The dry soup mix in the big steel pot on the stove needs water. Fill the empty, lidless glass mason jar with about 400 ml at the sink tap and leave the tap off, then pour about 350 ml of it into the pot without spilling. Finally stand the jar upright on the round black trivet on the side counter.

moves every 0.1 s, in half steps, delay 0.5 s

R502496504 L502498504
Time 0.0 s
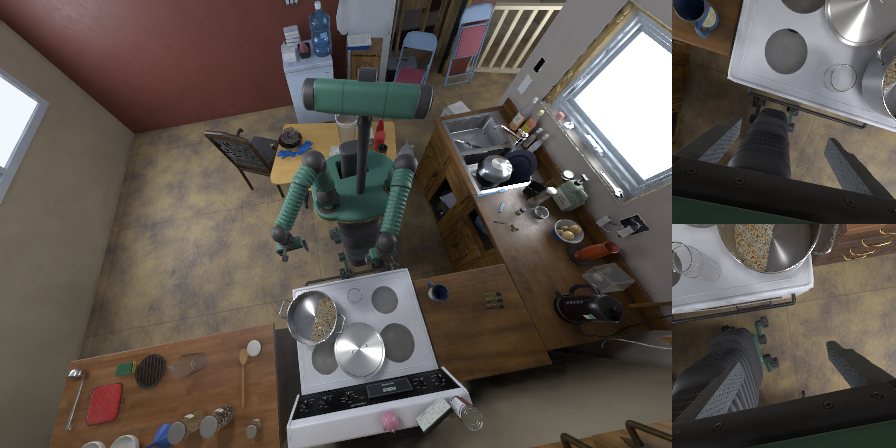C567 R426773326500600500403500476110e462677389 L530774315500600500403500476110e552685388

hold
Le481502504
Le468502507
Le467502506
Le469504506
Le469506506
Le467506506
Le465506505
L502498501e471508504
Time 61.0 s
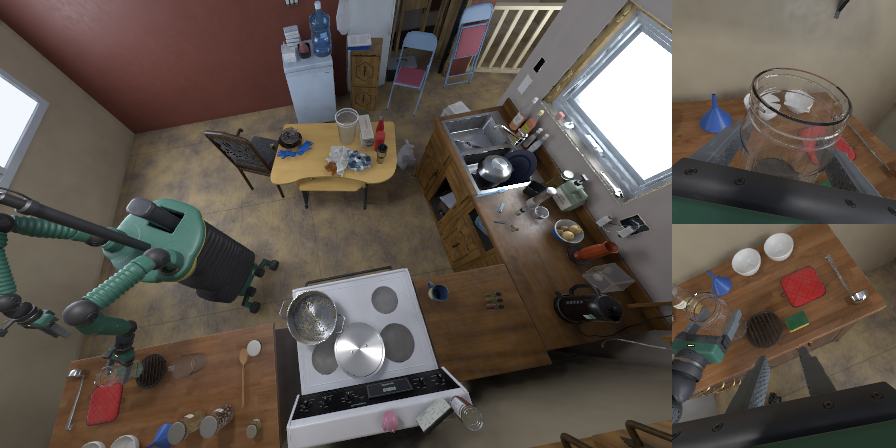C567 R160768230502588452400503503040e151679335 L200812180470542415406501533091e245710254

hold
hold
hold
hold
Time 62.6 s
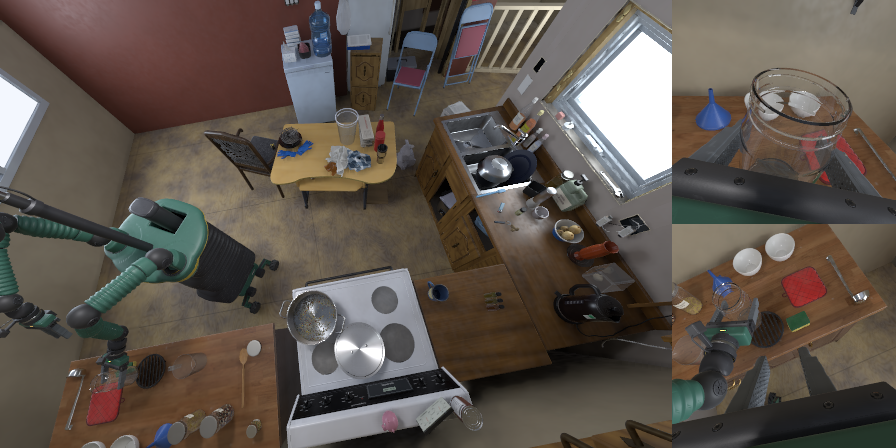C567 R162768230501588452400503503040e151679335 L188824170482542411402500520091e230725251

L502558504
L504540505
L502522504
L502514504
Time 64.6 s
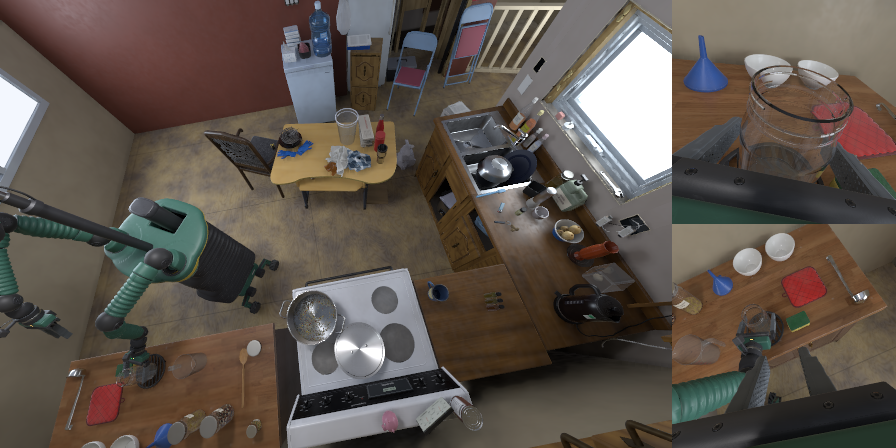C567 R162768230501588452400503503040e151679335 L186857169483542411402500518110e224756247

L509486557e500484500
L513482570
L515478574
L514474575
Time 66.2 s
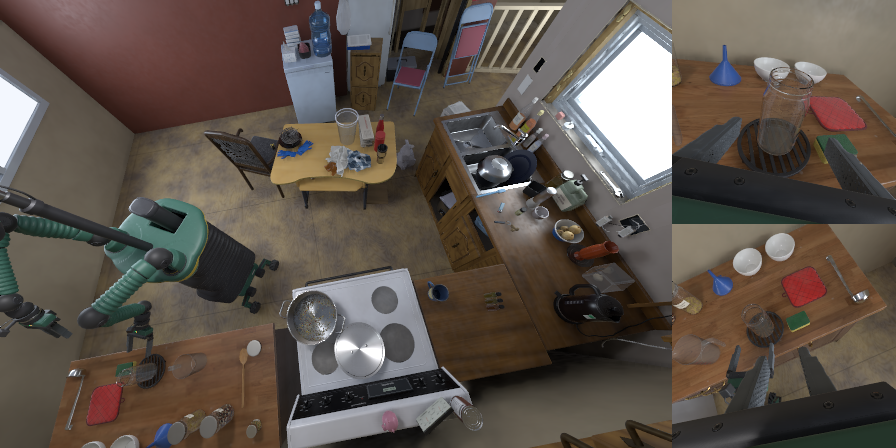C567 R162768230501588452400503503040e151679335 L192843203483542411402500519110e221740250

L502498501
L503500499
hold
hold
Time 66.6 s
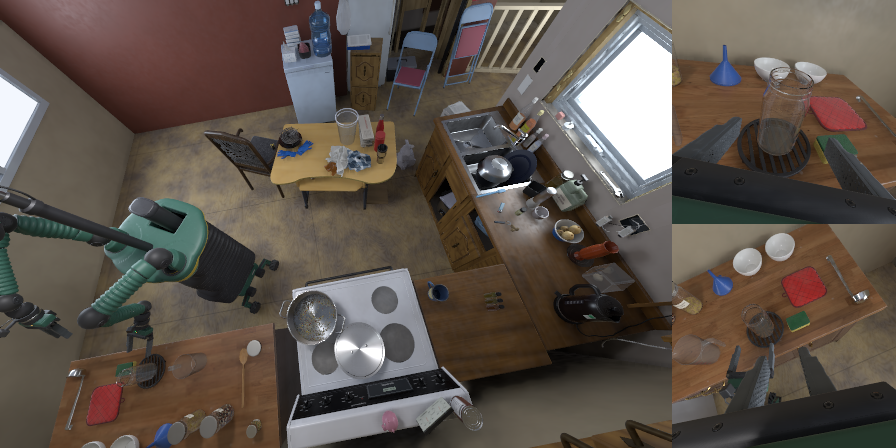C567 R162768230501588452400503503040e151679335 L192844203483542411402500518110e221740250

hold
hold
hold
hold
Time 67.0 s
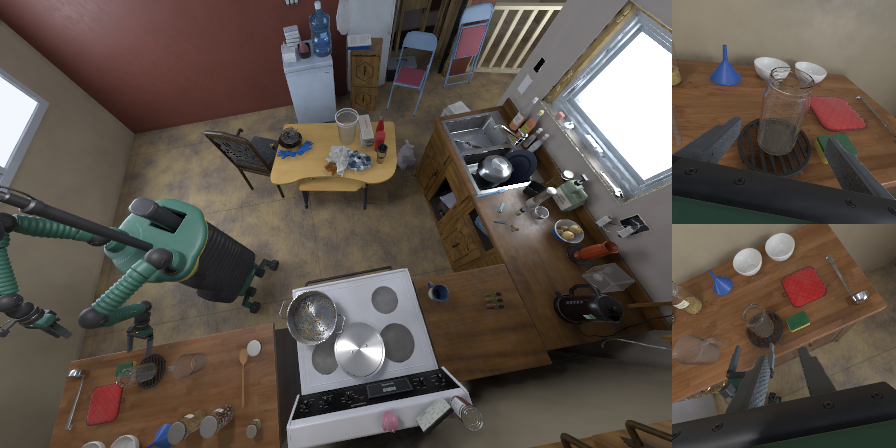C567 R162768230501588452400503503040e151679335 L192844202483542411402500519110e221740250

hold
hold
hold
hold
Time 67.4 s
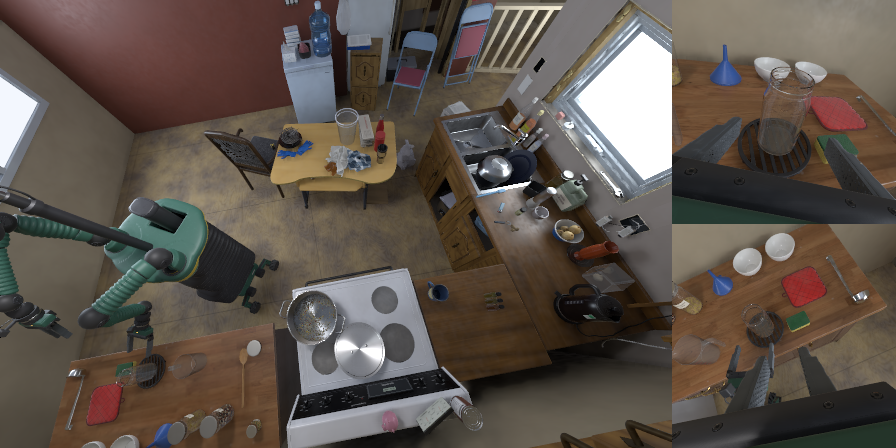C567 R162768230501588452400503503040e151679335 L192844202483542411402500518110e221740250

hold
hold
hold
hold
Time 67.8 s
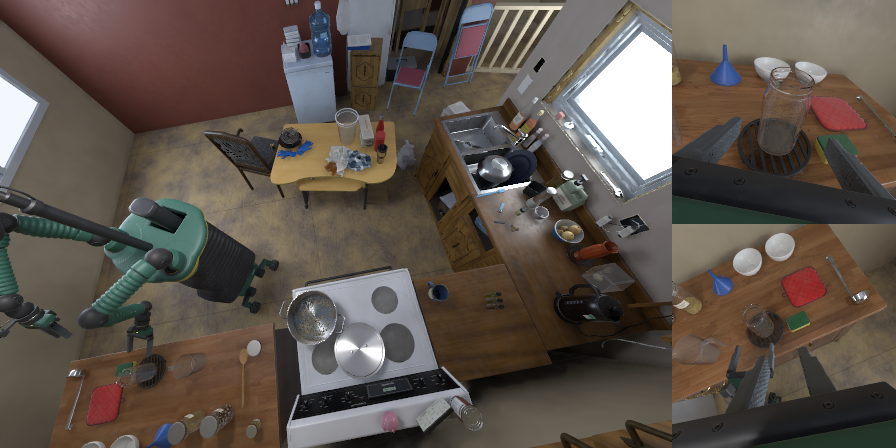C567 R162768230501588452400503503040e151679335 L192844202483542411402500518110e221740250

hold
hold
hold
hold
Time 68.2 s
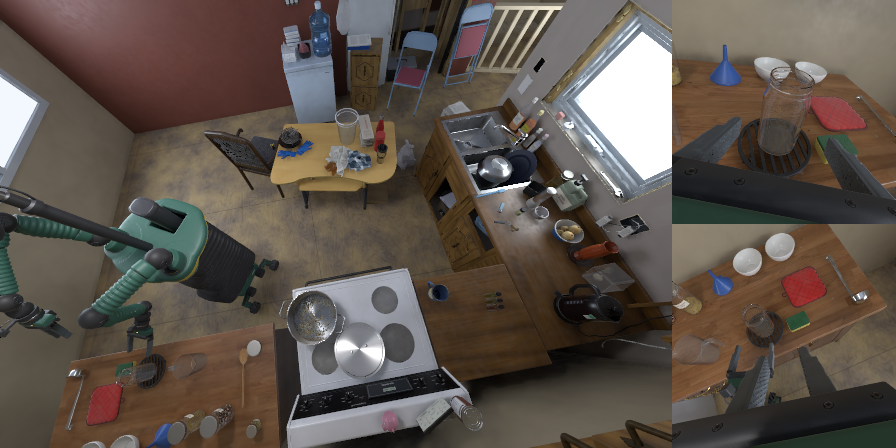C567 R162768230501588452400503503040e151679335 L192844202483542411402500518110e221740250

hold
hold
hold
hold
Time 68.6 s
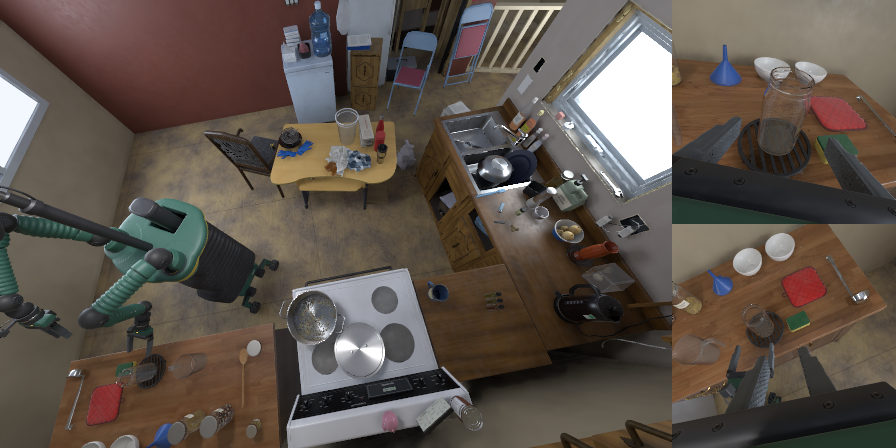C567 R162768230501588452400503503040e151679335 L192844202483542411402500518110e221740250

done
